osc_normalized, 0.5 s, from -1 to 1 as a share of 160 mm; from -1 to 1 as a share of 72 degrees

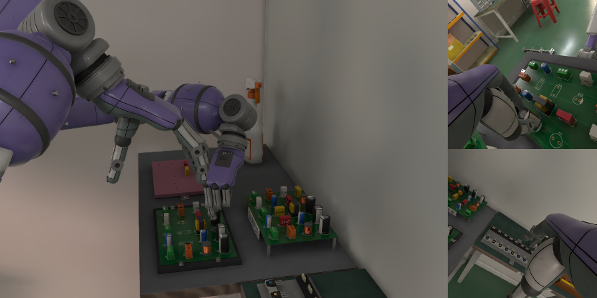R 459 -238 285, 0 0 -100, 100 0 0, 96, tips 15 -12 123, 21 106 124, 4 106 125, -13 107 122. L 579 43 56, 0 -1 -100, 47 88 -1, 6, tips 18 -32 124, 16 -62 125, 7 -45 63, -10 -43 56. Base. Camera 467 -822 546, 14 92 -37, 99 -15 -1

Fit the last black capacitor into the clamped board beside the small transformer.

[0.000, 0.000, 0.000, 0.000, 0.000, 0.000, -1.00, 0.000, 0.000, 0.000, 0.000, 0.000, 0.000, 0.000, 0.000, 0.000, 0.000, 0.000, 0.000, 0.020, -0.010, 0.004, 0.000, 0.000, -0.025, 1.00, 0.000, 0.000, 0.000, 0.000, 0.000, 0.000, 0.000, 0.000, 0.000, 0.000, 0.000, 0.000, 0.000, 0.000, 0.000]
